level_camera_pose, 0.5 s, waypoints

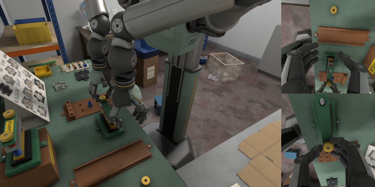R -173 461 621, -4 100 -2, -89 -5 -46, 27, tips 0 -22 145, 23 13 145, 0 22 147, -23 14 145. L -39 417 424, 4 100 1, -87 4 -49, 52, tips 0 36 145, 23 -34 146, 0 -34 147, -23 -34 146. Base. Camera 600, 0 58 81, 100 0 0
R457615405496600498411495454027t500500500i500500500m500500500r500500500 L490604356504600501413504451052t500500500i500500500m500500500r500500500 B500500500

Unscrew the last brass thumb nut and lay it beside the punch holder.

R456615405497600503422495563038t500495500i500512501m500504499r500511501 L490604356504600501413504451053
